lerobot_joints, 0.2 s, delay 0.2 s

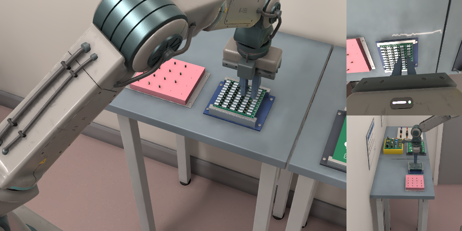R joints 31 49 26 81 -24 56 -9, 642 -163 857, 0 0 -100, 15 -99 0, 13. Torso joints 474. Camera -48 -481 1651, 52 40 -76, 56 -83 -5
{"j1.pos": 31.4, "j2.pos": 49.0, "j3.pos": 25.9, "j4.pos": 80.6, "j5.pos": -23.7, "j6.pos": 55.5, "j7.pos": -8.7, "grip.pos": 11, "t1.pos": 474.3}

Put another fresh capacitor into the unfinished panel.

{"j1.pos": 25.7, "j2.pos": 44.6, "j3.pos": 25.8, "j4.pos": 87.4, "j5.pos": -22.6, "j6.pos": 53.1, "j7.pos": -1.5, "grip.pos": 11, "t1.pos": 474.3}
